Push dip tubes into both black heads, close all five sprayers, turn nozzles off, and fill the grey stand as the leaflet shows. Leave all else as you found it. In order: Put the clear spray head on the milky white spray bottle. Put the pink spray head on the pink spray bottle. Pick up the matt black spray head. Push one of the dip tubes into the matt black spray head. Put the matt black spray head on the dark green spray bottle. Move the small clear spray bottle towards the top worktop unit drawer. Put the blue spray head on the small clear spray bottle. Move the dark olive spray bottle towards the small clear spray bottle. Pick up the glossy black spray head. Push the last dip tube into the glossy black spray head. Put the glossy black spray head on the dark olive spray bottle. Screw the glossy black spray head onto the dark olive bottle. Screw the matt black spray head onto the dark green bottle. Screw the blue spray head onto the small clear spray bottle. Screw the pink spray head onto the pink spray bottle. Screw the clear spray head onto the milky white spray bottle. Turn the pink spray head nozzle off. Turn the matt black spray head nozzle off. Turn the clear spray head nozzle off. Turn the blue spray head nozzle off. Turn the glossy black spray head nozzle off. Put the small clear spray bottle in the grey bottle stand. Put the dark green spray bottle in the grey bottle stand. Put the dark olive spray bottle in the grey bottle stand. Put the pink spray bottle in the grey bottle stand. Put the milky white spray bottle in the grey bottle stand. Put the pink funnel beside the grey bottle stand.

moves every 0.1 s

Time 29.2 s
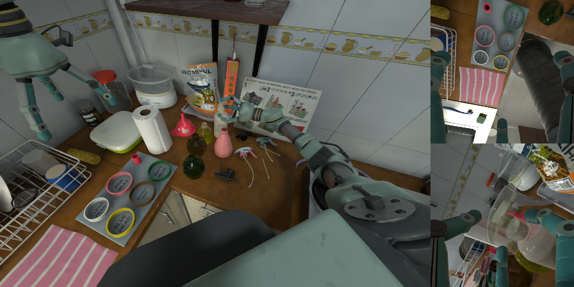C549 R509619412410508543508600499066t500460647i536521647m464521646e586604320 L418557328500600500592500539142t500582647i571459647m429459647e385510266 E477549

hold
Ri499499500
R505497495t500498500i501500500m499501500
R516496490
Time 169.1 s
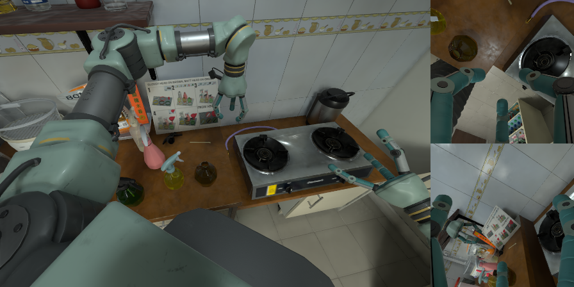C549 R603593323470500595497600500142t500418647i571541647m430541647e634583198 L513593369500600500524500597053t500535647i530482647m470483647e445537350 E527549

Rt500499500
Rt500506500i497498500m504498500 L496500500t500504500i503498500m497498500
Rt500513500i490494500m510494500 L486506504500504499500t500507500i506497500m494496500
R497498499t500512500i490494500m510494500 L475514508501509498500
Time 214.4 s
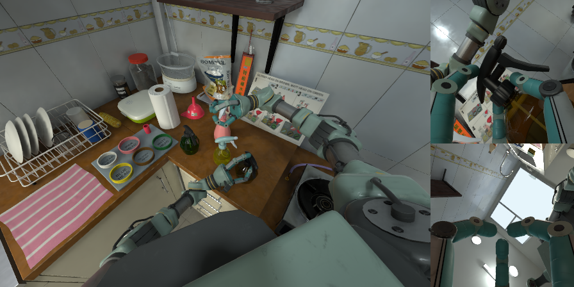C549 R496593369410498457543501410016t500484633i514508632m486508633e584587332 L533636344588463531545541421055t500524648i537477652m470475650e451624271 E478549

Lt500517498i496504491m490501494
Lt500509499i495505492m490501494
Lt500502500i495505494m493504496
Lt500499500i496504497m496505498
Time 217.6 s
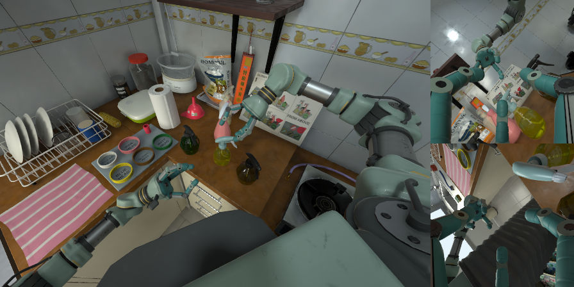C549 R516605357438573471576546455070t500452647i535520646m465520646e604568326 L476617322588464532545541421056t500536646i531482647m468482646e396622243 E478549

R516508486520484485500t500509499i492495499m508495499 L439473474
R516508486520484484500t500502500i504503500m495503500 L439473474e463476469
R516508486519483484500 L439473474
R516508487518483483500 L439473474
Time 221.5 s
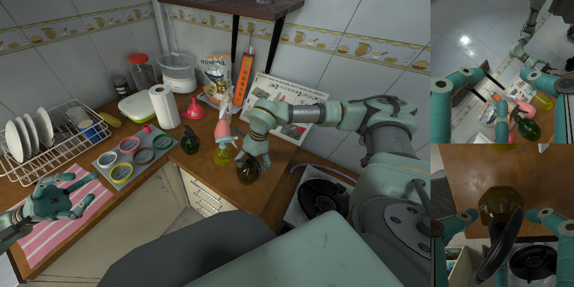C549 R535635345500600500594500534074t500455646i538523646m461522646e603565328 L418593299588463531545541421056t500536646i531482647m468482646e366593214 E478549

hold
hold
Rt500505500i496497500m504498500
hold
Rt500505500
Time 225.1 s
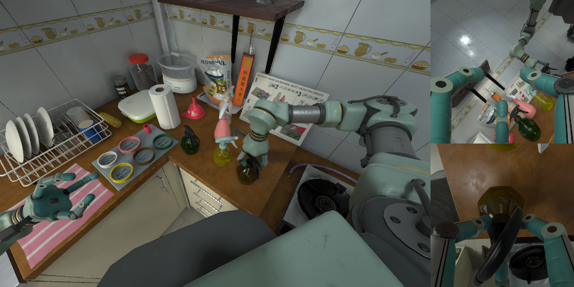C549 R535635346500600500594500533032t500476646i520511646m478513646e603566328 L418593300588463531545541421056t500536646i531482647m468482646e366593214 E478549

R501504499500541500500t500515493i479490489m521489489
R501504500500556500500i478489488m522487489
R501504499500563500500m521487489
R501504499500565500500t500515494i478490489
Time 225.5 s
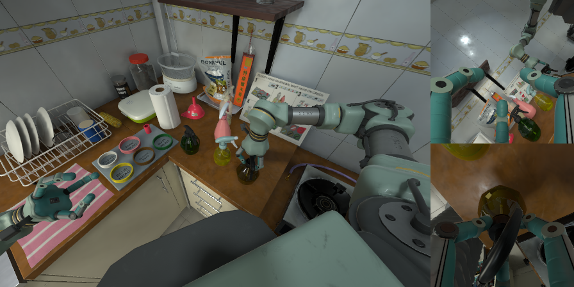C549 R535635346500600500598500480032t500476645i520510646m479513646e603569328 L418594300588463531545541421056t500536646i531482647m468482646e366593214 E478549

R501504499499566500500
R502504499499566500500
R501504499500566500500
R501504499500566500500
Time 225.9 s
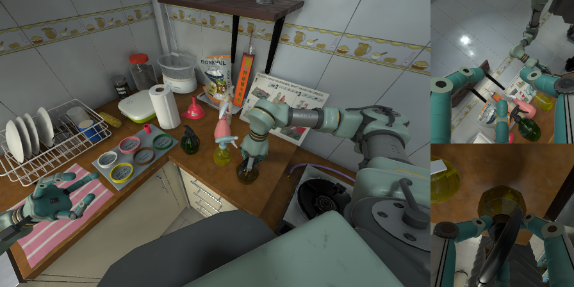C549 R535635346500600500558500418032t500476645i520511646m479513646e603573327 L418593300588463531545541421056t500536646i531482647m468482646e366593214 E478549

R501504499500566500500i478491489
R501504500500566500500
R502504500500566500500
R501504500500566500500
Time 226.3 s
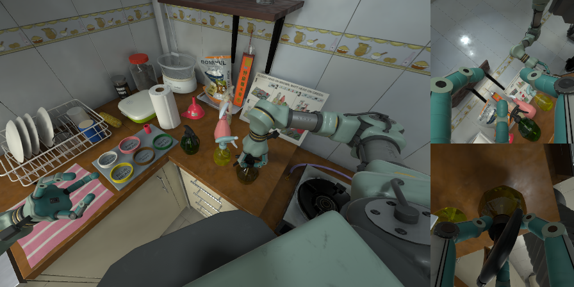C549 R535635346500600500495500400032t500477645i521511646m479514646e603577326 L418593300588463531545541421056t500536646i531482647m468482646e366593215 E478549

R502504499499566500500i477492489m520486490
R502504499499566500500
R502504499499566500500
R502504499500566499500
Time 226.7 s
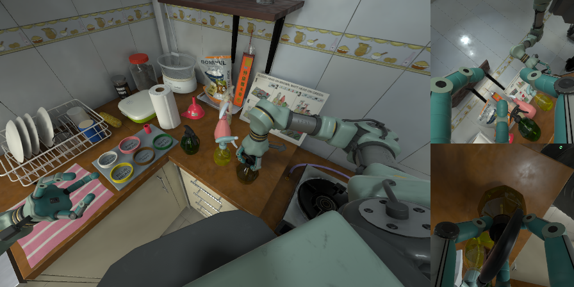C549 R535636346499600500422499438032t500477645i520512646m479514646e602582324 L418593300588463531545541421056t500536646i531482647m468482646e366593214 E478549

R502504499500566499500e496513497
R501504499500566499500e496511498
R502503499500562500500e496509498
R502500499500545500500
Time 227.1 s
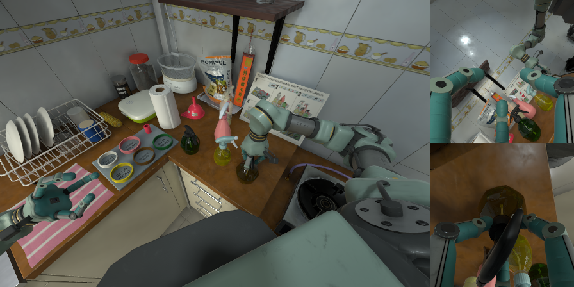C549 R535636346500600500400500507032t500477645i520512646m479514646e601586323 L418594300588463531545541421056t500536646i531482647m468482646e366593215 E478549

R502497499
R502491499
R501485499t500512495i480493491m519489491
R501478499500501500500t500510496i482494492m518491492
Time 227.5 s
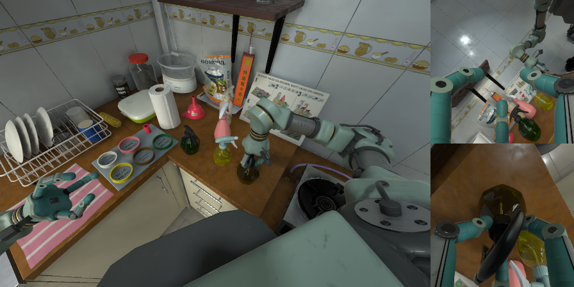C549 R535634345500600500404500528032t500477646i519513646m477512647e601585322 L418593299588463531545541421056t500536646i531482647m468482646e366593214 E478549

R500475498t500512495i481492491m521490490
R500480498t500514494i479490489m523489488
Rm524488488
R501495499
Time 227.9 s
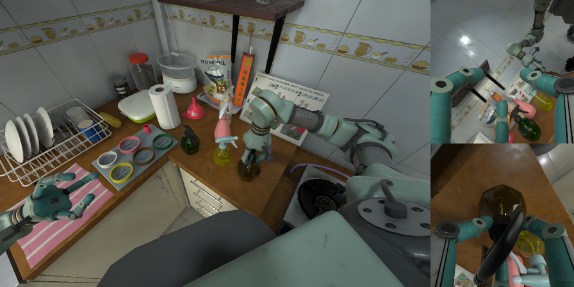C549 R535628345500600500404500529032t500477646i519513646m477513647e601582324 L418593299588463531545541421056t500536646i531482647m468482646e366593214 E478549

Ri479489489
hold
Rm525489488
R500496499500499500500 L501499499t500504500i504499500m497498500
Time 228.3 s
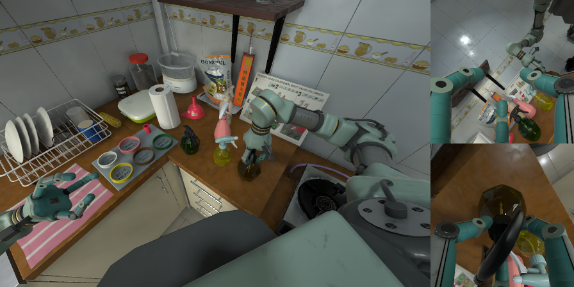C549 R535628345500600500404500529032t500477646i519512646m477513647e601582324 L418593299588463531545541421056t500536646i531482647m468482646e366593214 E478549

R498490499500493500500 L505501501503498502500t500512500i511494500m490494500
R495482498500485500500 L511503504505497504500t500520500i517490500m483490500
R490480497500473500500 L515505506507496506500t500524500i522487500m478488500
R486482496500461500500 L517506507508495507500t500524500i523487500m477487500
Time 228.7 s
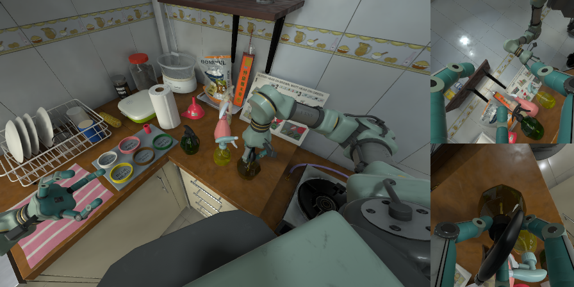C549 R534624345500600500401500514032t500477646i519512646m478513647e600579326 L420595301588465532546546424094t500556647i547472647m453473647e366594214 E478549

R483485495500454500500 L517506508509495507500m483490500
R482487495500450500500 L516506508509495507500t500511499i509495499
R482487495500450500500 L516506508509495507500t500506500
R482488495500449500500 L517506507508495508500
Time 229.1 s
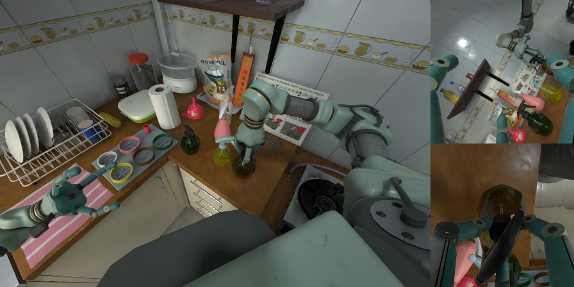C549 R528620344500600500406500466032t500477646i519512646m478513647e595574331 L425597304589468533546556431130t500573646i563464647m436463647e368596216 E478549

R482487495500449500500 L517506507508495508500t500499500
R482488495500449501500i478490489m525489487 L517506507508495508500t500499500
R482488495500450501500 L517506507509495507500t500499500
R482488495500450501500 L517506508509496507500
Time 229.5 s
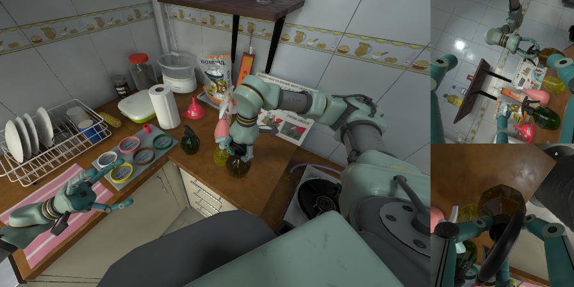C549 R522617343500600500441500419032t500477646i519512646m478513647e590569335 L431600306589473536544566439132t500574647i564463646m436463647e369599217 E478549

R482487495500450500500 L517505508509496508500
R482487495500449500500 L517506508508496508500
R482487495500449500500 L517506507508496508500
R483488495500449500500 L517506507508496508500
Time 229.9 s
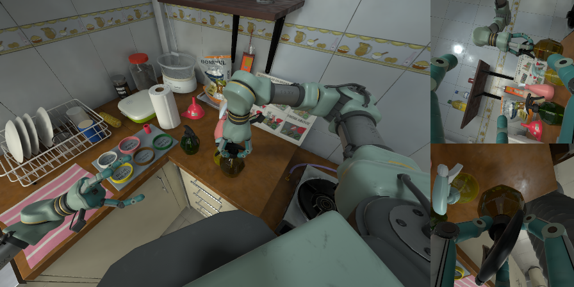C549 R515613341500600500503500400032t500477646i520512646m478514647e585563339 L437602310590478538540577450132t500574647i564463646m436463647e371601220 E478549

R483488495500449500500 L517506507508496508500
R483488495500450501500 L517506507509496508500
R482487495500450501500 L517506508509497508500
R482487496500450501500 L517506508509497508500
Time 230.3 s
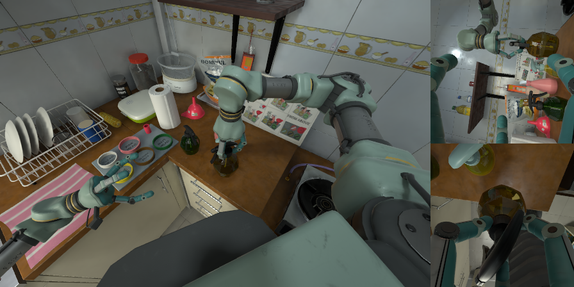C549 R509609340500600500558500419032t500477646i520512646m478514647e579557342 L443605313590482540535585460132t500574647i564463646m436463647e373604222 E478549

R482487495500449500500 L517505508508497508500
R482488495500449500500 L517506507508497508500
R482488495500449500500 L516505507508497508500
R482487495500449501500 L517506507509497508500
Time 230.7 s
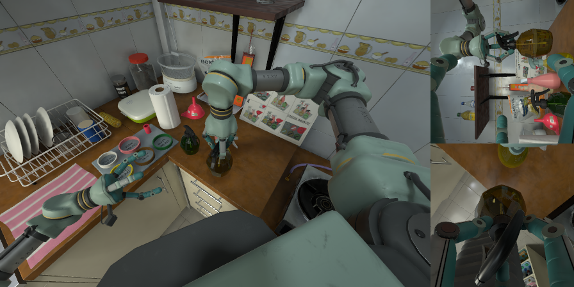C549 R504606339500600500591500459032t500477646i520512646m478514647e573551344 L448607315590486541529590468132t500574647i564463646m436463647e375606225 E478549

R482487495500449501500 L517506508509497508500
R483487495500449501500 L517506508509497509500
R483488495500450500500i477491489m525490487 L517506508508497509500
R483488495500450500500 L517506507508498509500
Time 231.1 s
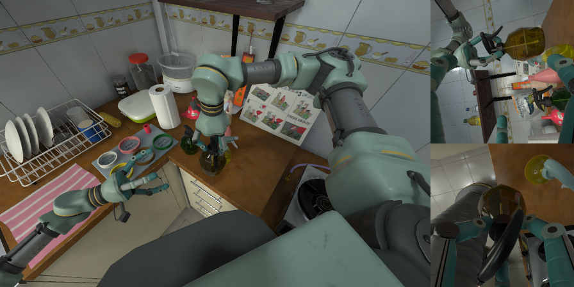C549 R497602338500600499597500524032t500477645i520512646m478514647e567545345 L454610319590491543519596480132t500574647i564463646m436463647e377608228 E478549

R482488495500449500500 L517506507508498508500
R482487495500449501500 L517506508509498508500
R482487495500449501500 L517506508509498508500
R483487495500449501500 L517505508508498509500
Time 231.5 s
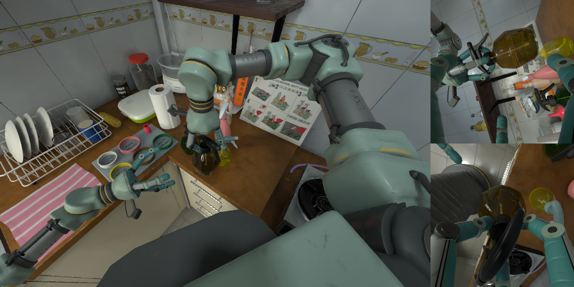C549 R491599336500600499567500574032t500477645i520513646m479514647e560538345 L459613322590495544511599490132t500574647i564463646m436463647e379609231 E478549

R483488495500449500500 L518506507508498509500
R483488496500451500500 L517506507508498509500
R488491496500464500500 L512504505506499506500
R493494498 L507501502
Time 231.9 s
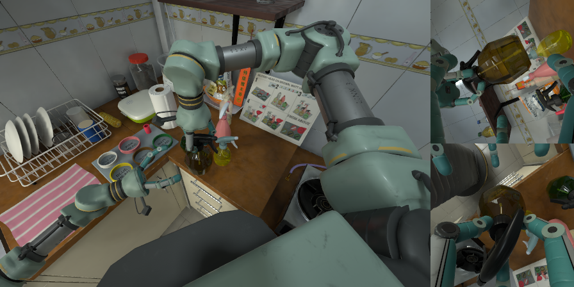C549 R485596335500600500518500598032t500477645i520513647m479514647e554533345 L465615325589499546501600499132t500574647i564463646m436463647e380610235 E478549

hold
hold
hold
hold
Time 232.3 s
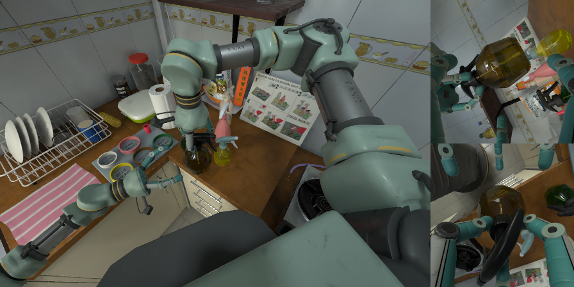C549 R484595335500600499512500599032t500477645i520513647m479514646e553532345 L465615325589500546500600500132t500574647i564463646m436463647e381610235 E478549

L516499507
L531499515
L541499520
R502498499 L540499520500500501500
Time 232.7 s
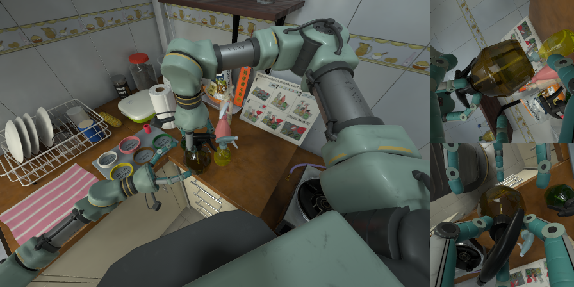C549 R484595335500600500512500599032t500477645i520513647m479514646e554532345 L473616329589499546501600500132t500574647i564463646m436463647e384612242 E478549

L534499516e519505528
L527498512
Ri476491488m525488487 L517498507
hold
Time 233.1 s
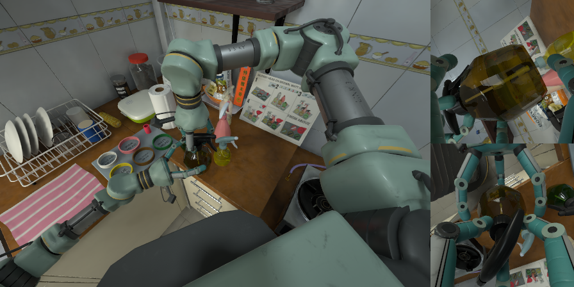C549 R484595335500600499512501599032t500477645i520513647m479514647e553532345 L482616334589500546500600500132t500574647i564463646m436463647e389613249 E478549

hold
hold
hold
Lt500496500i496502500m503502500
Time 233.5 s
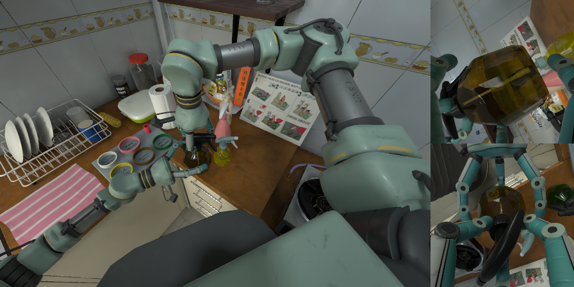C549 R484595335500600499512500599032t500477645i520513647m479514647e554532345 L483616334589500546500600500132t500574647i564463646m436463647e390613250 E478549

Lt500495500i495503500
Lm503502500
Rt501512495m524489487 Lt500498500i495503500m503502500
Lt500498500i495503500m503502500
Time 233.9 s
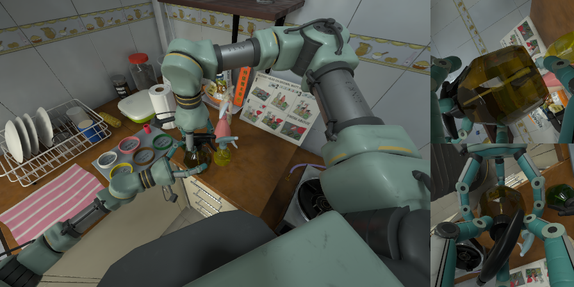C549 R484595335500600499512501599032t500477645i520513647m479514646e553532345 L483616334589500546500600500121t500569647i558466646m440465647e390613250 E478549

Lt500498500i495503500m503502500
Lt500497500i495503500m503502500
Lt500497500i495503500m503502500
Lt500497500i495503500m504502500
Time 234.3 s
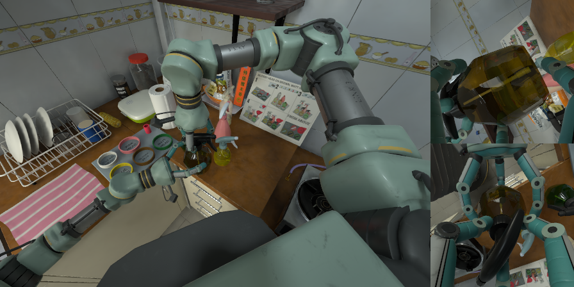C549 R484595335500600499512500599032t500477645i520513647m479514646e553532345 L483616334589500546500600500111t500565647i552470646m443468647e390613250 E478549

Lt500497500i495503500
Lt500496500i495503500m504502500
Lt500496500i499500500m504502500
Lt500496500m504502500
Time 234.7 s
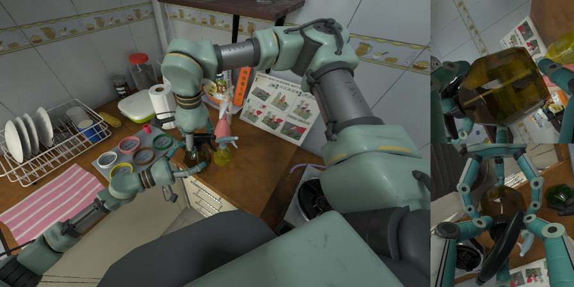C549 R484595335500600500512500599032t500477646i520513646m479514646e553532345 L483616334589500546500600500103t500562647i548472646m447470647e390613250 E478549

Lt500496500m504502500
Lt500496500m504502500
Lt500496500m504502500
Lm504502500
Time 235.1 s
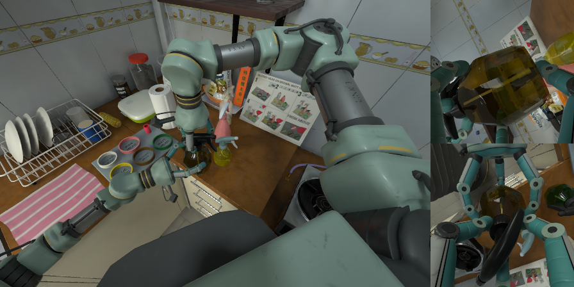C549 R484595335500600500512500599032t500477646i520513647m479514646e553532345 L483616334589500546500600500098t500557647i549471646m451472647e390613250 E478549

Lt500496500i492505500m507504500
Rt501512495i475492487m524488486 Lt500486499i478513498m520512498
Lt500475497i466520493m532519493
Lt500473496i464520491m534520491
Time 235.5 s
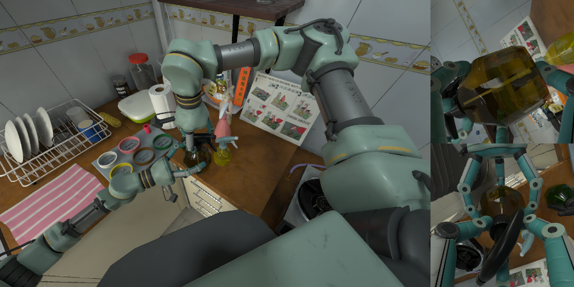C549 R484595335500600500512500599032t500477646i520513646m479514646e553532345 L483616334589500546500600500094t500556647i548473646m453473647e390613250 E478549

Rt501512495i476493488m524489487 Lm534519491
hold
hold
hold
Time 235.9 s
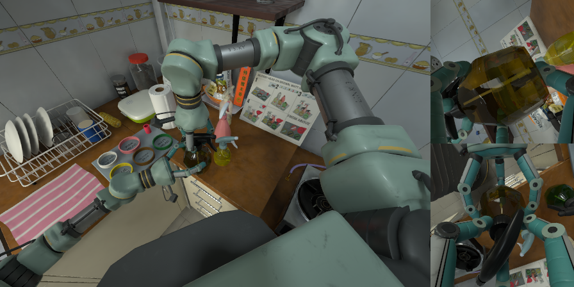C549 R484595335500600499512501599032t500477646i520513646m479514646e553532345 L483616334589500546500600500093t500555646i547473646m453474647e390613250 E478549

hold
hold
R501498499500520500500t501517492i469487481m531485481e500509502
R501498499501541500500t501519491i467486479m532484479
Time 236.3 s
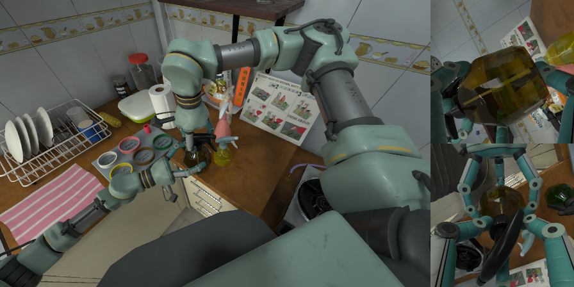C549 R484595335500600500516500599032t500477645i520512646m479514646e554533345 L483616334589500546500600500093t500555646i547473646m453474647e390613250 E478549

R501498498500557500500t501519491m532483479
R500498498500562500500t501519491
R500498498500563500500t501519491i467488480
R500498498500563499500t501518491
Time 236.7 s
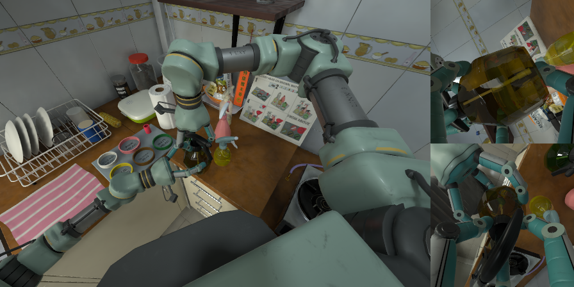C549 R484596335500600500575501567032t500478645i520512646m479514646e554537346 L483616334589500545500600500093t500555646i548473646m453473647e390613250 E478549

R500498498500563499500
R500498498500563500500
R501498499501563500500
R501498499501564500500t501518491i468489481e498518502
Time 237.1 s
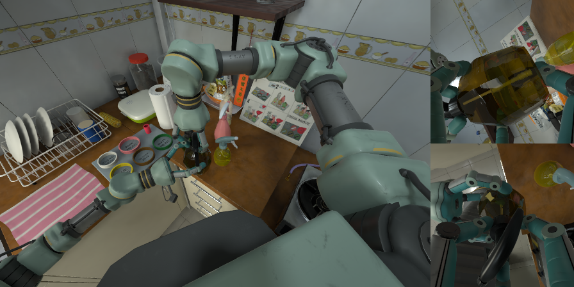C549 R484596335500600500600500500032t500478645i520512646m479514646e553541346 L483616334589500545500600500093t500555646i548473646m454473647e390613250 E478549

R501498498500564500500
R500498498500564500500t501518491i467488480
R500498498500563500500
R500498498500562500500 Li464518491
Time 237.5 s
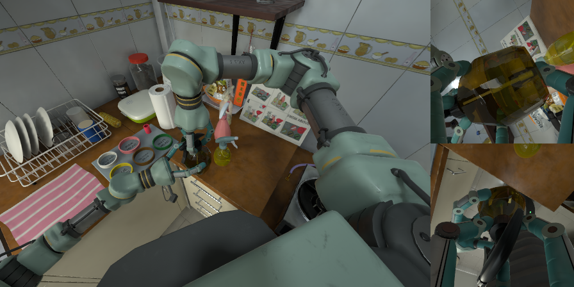C549 R484596335500600500574500432032t500478645i520512646m479514646e552547347 L483616334589500545500600500093t500555646i548473646m454473647e390613250 E478549

R500498498500559500500
R500498498500555500500t501518491i467489480
R500498499500552500500
R500498499500551500500t501518491i463494480m526479481e496517500
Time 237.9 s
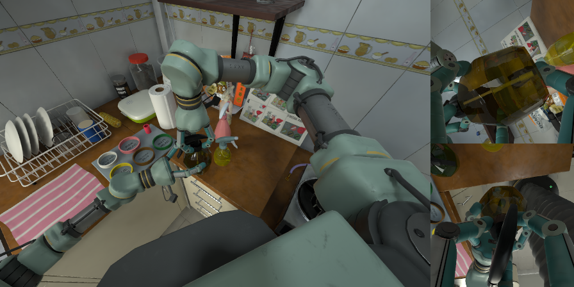C549 R484596335500600500525500403032t500478645i524508646m484518645e551552347 L483616334589500545500600500093t500555646i548473646m454473647e390613250 E478549

R501498498500551500500t501518491i460497479m523476481
R501498498500549500500t501519491m521475482e498510500
R501498498500536499500t502520491i459498479m520475482
Rt502522490i459498478m517475483 Li466519492m536517490
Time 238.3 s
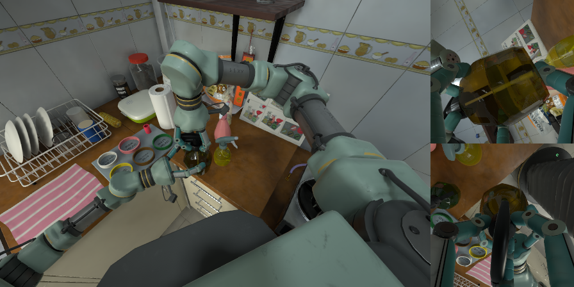C549 R484596335499600501471500404032t500474646i524507646m488518644e551555347 L483616334590501543500600499093t500555646i546472645m452474647e390612251 E478549

R501498498499510500500t502524488i461499479m516474483
Rt502525488i462500480m516473484 Li469521493m538515490
R501498499498505500500t502525488i462501480m516472484
Rt502526488i463502481m516472484 Lm539514490
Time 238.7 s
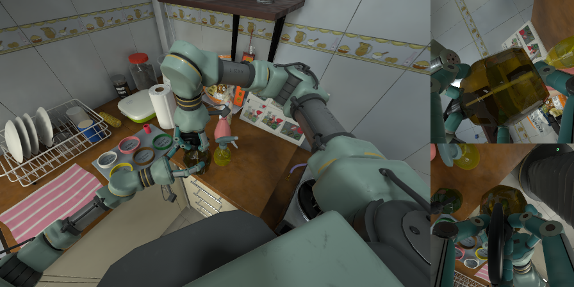C549 R484596335500600502462501407031t500473647i520506645m486517644e551555347 L483615334591501542500600498093t500554646i545471645m451475647e390612251 E478549

R500497499498509500500t502526487i463503481m516471484
R500498498498517500500t502526487i463504481m516470484 Li470522493m539513490
R500498498498521500500t502526487m515469484
Rt502527487i465503482m514469484
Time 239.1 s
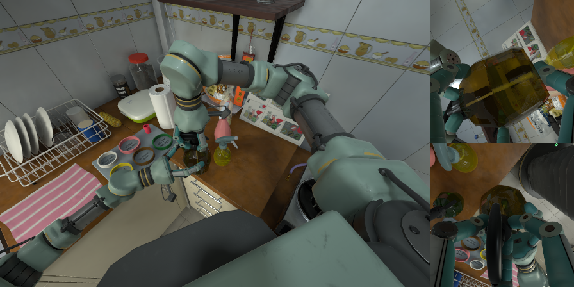C549 R484596335500600502456502410030t500472647i518507645m486516644e550556347 L483615334591501542500600498093t500554646i545471645m450475648e389612251 E478549

Rt502527487i466504483m513468484
Rt502527487i467504483m513467484 Li471523495m541512490
Rt502528487m512466484
Rt502528487
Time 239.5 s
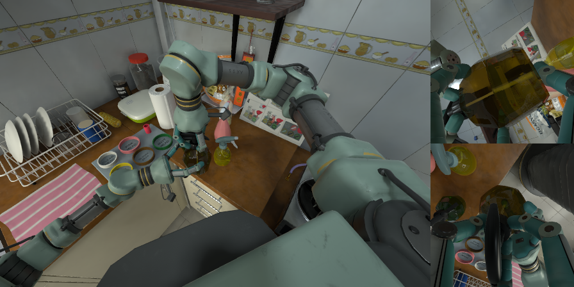C549 R484596335500600502450502413030t500472647i517506645m485516644e550556347 L483615334591501541500600498093t500554646i545471644m450474648e389612252 E478549

R501498499498505500500t502527487i469505485m511468485
R501498499498498500500t502526488i472505487m510470487 Li471524494m541511489
R501498499497490500500t502524489i473505488m509471488
R500498499497483500500t502523490i475505489m508472489
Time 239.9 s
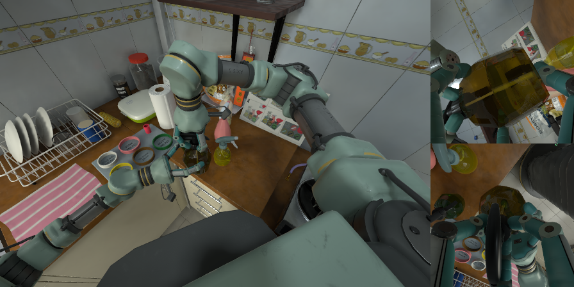C549 R484596335500600502456502410030t500472647i517507645m484515645e550555347 L483615334591501541500600498093t500554646i546472645m451474648e389612252 E478549

R500498499498481500500t502523490i476504490m509473489
R500498500498486500500t502522490i478503490m510474489
Rt502521491i480501491 Li468522494m539511490
R499498500t502520491
